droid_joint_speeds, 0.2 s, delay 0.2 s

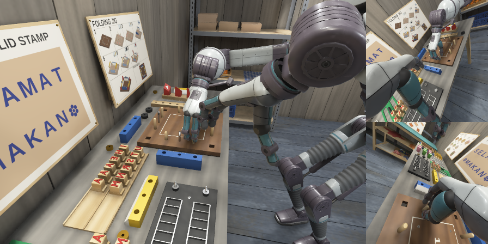R joints 110 34 -74 106 69 -60 16, 747 61 55, 4 6 -100, 58 81 7, 19, tips 21 38 153, 34 78 155, 9 78 154. L joints 165 67 -122 102 124 -59 -34, 713 336 212, 0 0 -100, -51 86 0, 119, tips 22 27 144, 30 -143 142, 6 -147 141. Torso joints 289. Camera 893 695 479, -14 -86 -50, -99 15 1

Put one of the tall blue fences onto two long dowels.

[0.09, 0.30, 0.14, 0.13, 0.31, -0.09, -0.22, 0.84, 0.000, 0.000, 0.000, 0.000, 0.000, 0.000, 0.000, 0.000, 0.000, -0.57, -0.17, 0.46, 0.18, -0.85, 0.33, 1.20, 0.00, 0.000, 0.000, 0.000, 0.000, 0.000, 0.000, 0.000, 0.000, 0.000, 0.001]
